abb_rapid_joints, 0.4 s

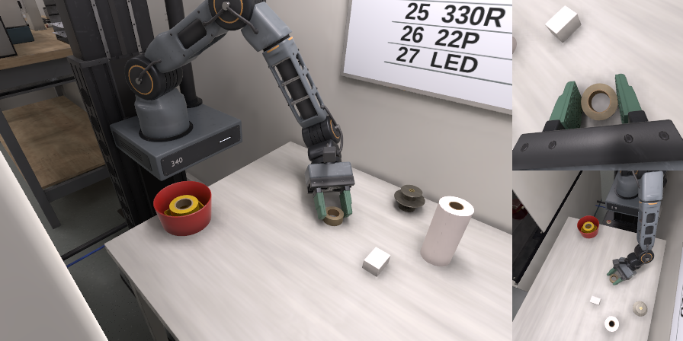R joints -22 50 100 -93 47 -38, 604 77 26, 62 -53 -58, -65 -76 0, 44. Torso joints 392. Camera 861 -391 483, -60 57 -56, 70 71 -3
MoveAbsJ [-22.4,50.0,100.2,-93.0,46.7,-37.5], vmax, fine, tool0;
g_MoveTo 43.8;
Set_torso [392.2];

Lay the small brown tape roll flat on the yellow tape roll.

MoveAbsJ [-22.4,49.1,100.5,-92.5,46.7,-38.3], vmax, fine, tool0;
g_MoveTo 39.1;
